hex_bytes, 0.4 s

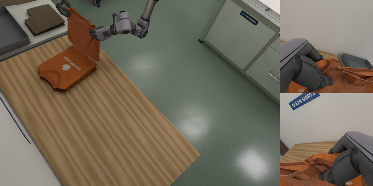R -307 992 1202, 66 50 -56, -65 1 -76, 5, tips 11 32 125, 21 51 126, 5 52 126, -11 50 123, -28 48 110. L -146 992 1070, -67 51 55, 63 -1 77, 3, tips 13 -35 125, 21 -53 126, 5 -53 127, -11 -49 122, -28 -48 109. Base. Camera 1362, 14 84 53, 99 -16 0

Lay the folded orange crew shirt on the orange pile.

7227F08A881E7F8857FFF80080080080080080080080080080080080080080080070380B8717FE810793FFF800800800800800800800800800800800800800800800800800800
